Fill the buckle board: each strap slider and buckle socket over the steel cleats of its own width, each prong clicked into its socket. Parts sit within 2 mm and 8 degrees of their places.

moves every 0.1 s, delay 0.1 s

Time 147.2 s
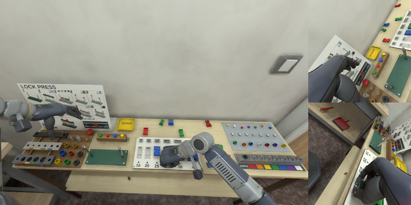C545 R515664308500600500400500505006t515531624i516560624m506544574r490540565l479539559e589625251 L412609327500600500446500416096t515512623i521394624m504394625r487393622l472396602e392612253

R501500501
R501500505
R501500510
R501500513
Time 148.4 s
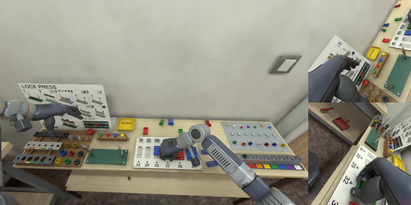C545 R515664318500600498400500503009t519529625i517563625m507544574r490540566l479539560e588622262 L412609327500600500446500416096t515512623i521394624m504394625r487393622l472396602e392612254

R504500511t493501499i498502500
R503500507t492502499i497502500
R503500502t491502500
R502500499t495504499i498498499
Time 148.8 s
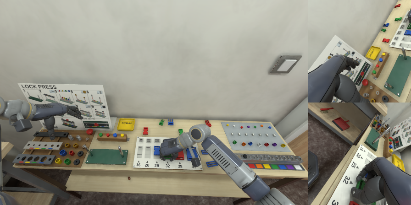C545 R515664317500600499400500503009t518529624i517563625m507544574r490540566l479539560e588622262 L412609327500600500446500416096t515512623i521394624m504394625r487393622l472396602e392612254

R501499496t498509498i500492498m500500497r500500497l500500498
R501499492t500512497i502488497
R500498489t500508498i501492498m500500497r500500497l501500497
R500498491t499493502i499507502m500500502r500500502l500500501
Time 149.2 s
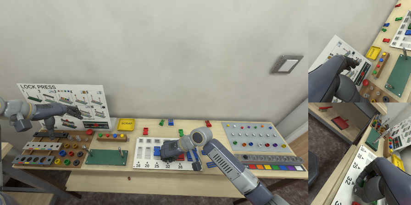C545 R516664314500600500400500505000t516539622i517554623m507544572r490540564l479539558e588624256 L412609327500600500446500416096t515512623i521394624m504394625r487393622l472396602e392612253

Rr500500502
hold
Rr500500501
Rt500499500
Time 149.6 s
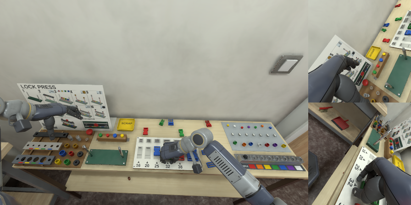C545 R515663313500600500400500505008t515530625i515563625m507544574r490540565l478539559e588624255 L412609327500600500446500416096t515512623i521394624m504394625r487393622l472396602e392612253

Rt500501500
R501496499t500492500i499508500
R500490499t500491500i499509500
R497484504i500508500
R493481513
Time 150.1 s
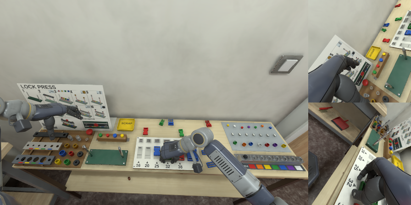C545 R515662313500600500400500505017t515525625i515569625m507544574r490540566l478539559e588624256 L412609327500600500446500416096t515512623i521394624m504394625r487393622l472396602e392612253

R486484525i500501500
R480489536
R476493541
R475497543
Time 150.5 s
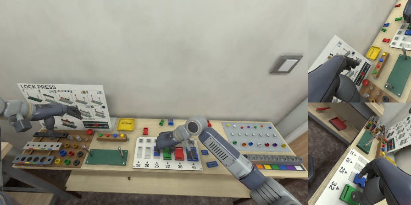C545 R509655324500600500400500505022t515521625i515572625m507544574r490540566l478539559e587619271 L412609327500600500446500416096t515512623i521394624m504394625r487393622l472396602e392612253

R475499543e477478542
R475499543e474477539
R476501543
R476504542
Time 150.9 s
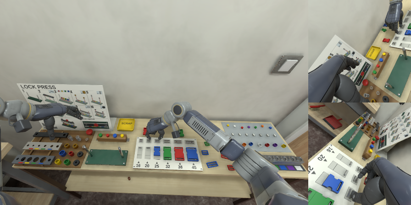C545 R498654343500600500400500504022t515521625i515572625m507544574r490540566l478539559e576609289 L412609327500600500446500416096t515512623i521394624m504394625r487393622l472396602e393612253

R479508538
R484512530
R491513520
R496512512
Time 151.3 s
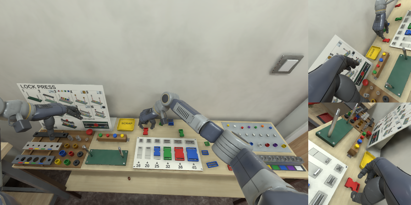C545 R488657359500600499400500504022t515521625i515572625m507544574r490540566l478539559e560601300 L412609326500600500446500416096t515512623i521394624m504394625r487393622l472396602e393612253

R499508506
hold
hold
hold
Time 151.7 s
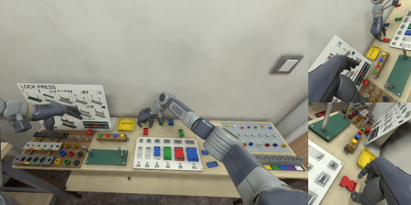C545 R486661363500600500400500505022t515521625i515572625m507544574r490540566l478539559e555600301 L412609326500600500446500416096t515512623i521394624m504394625r487393622l472396602e393612253

hold
R501504499
R501508499
R501510498
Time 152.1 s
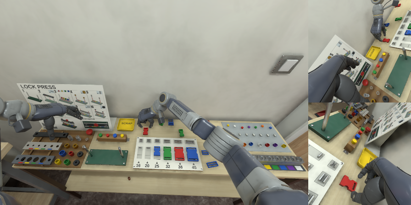C545 R487662363500600500400500505022t515521625i515572625m507544574r490540566l478539559e554600301 L412609326500600500446500416096t515512623i521394624m504394625r487393622l472396602e393612253

R501509498
R501506499
R501504499
hold
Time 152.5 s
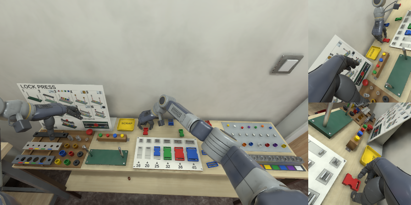C545 R487666363500600500400500505022t515521625i515572625m507544574r490540566l478539559e553601301 L412609326500600500446500416096t515512623i521394624m504394625r487393622l472396602e393612253

hold
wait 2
Rt500505500i500496500
Rt500506500i500495500
Rt500506500i500495500
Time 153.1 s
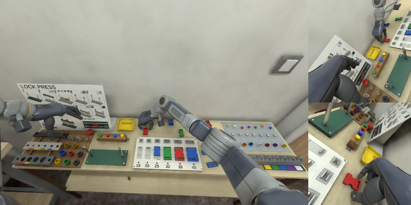C545 R487666363500600500400500505019t515524625i515570625m507544574r490540566l478539559e552601301 L412609326500600500446500416096t515512623i521394624m504394625r487393622l472396602e393612253

Rt500505500i500495500
Rt500502500i500497500
Rt501505499i501494499
Rt501511497i502489497m500500497r500500497l501500498
Rt501515495i502486495
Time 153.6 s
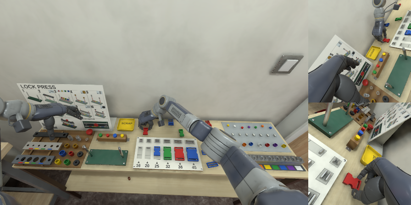C545 R487666363500600500400500505013t515527625i515567626m507544574r490540566l478539559e553601301 L412609326500600500446500416096t515512623i521394624m504394625r487393622l472396602e393612253

Rt501514496i502486496m500500497r500500497l501500497
R501496499t501515496i501485496m500500497r500500497
R501492498i502485496m500500497l500500498
R502485493m500500497r500500497l500500498
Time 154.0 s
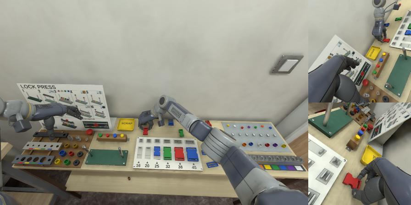C545 R487666363500600500400500505012t515528624i515566625m507544570r490540562l479539556e553601301 L412609326500600500446500416096t515512623i521394624m504394625r487393622l472396602e393612253

R503480486e520501498
R505481473m500500497r500500497l500501498
R507484461
R508490453m500500497r499501498l500501498
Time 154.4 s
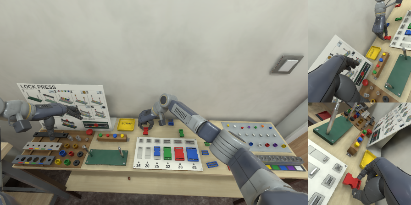C545 R488659357500600501400500505012t515528624i515566625m507544567r491540559l479540554e562603299 L412609326500600500446500416096t515512623i521394624m504394625r487393622l472396602e393612252

R507496451
R506502457m500501498l500501498e520516478
R505506467r500501499
R503508480
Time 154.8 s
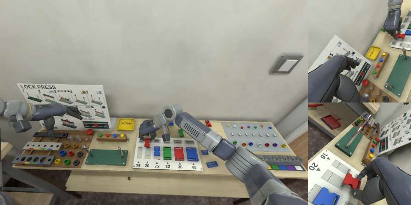C545 R490657338500600501400500505012t515528624i515566625m507544564r490541557l478541552e574612288 L412609326500600500446500416096t515512623i521394624m504394625r487393622l472396602e393612253

R501508489
R501505495r500502499
hold
hold
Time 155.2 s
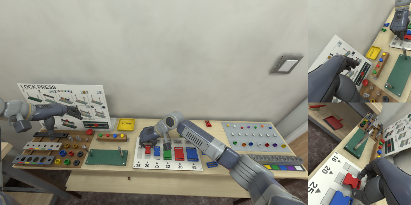C545 R491660332500600500400500505012t515528624i515566625m507545563r490543556l478541551e576615284 L412609327500600500446500416096t515512623i521394624m504394625r487393622l472396602e393612253

R501501500
R501504500500501500500
R501505499
R501506499
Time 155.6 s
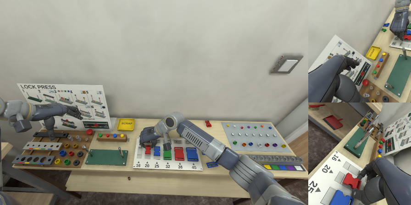C545 R491662332500600500400500506012t515528624i515566625m507545563r490543556l478541551e576615283 L412609327500600500446500416096t515512623i521394624m504394625r487393622l472396602e393612253

R501506499
R501505499
hold
hold
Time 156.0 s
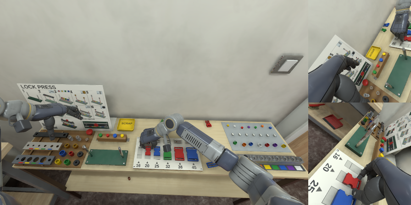C545 R491664332500600500400500506012t515528624i515566625m507545563r490543556l478541551e575616283 L412609327500600500446500416096t515512623i521394624m504394625r487393622l472396602e393612253

hold
Rt501508498i501493498
R500500499t500499500i500499500
Rt500498500i500501500
R501500499t500497500i500503500
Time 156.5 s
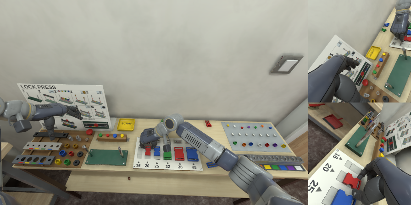C545 R491664332500600500400500506014t515527624i515567626m507545563r490543556l478541551e575616283 L412609327500600500446500416096t515512623i521394624m504394625r487393622l472396602e393612253

Rt500497500i500504500
Rt500498500
Ri500501500
Rt500498500
hold
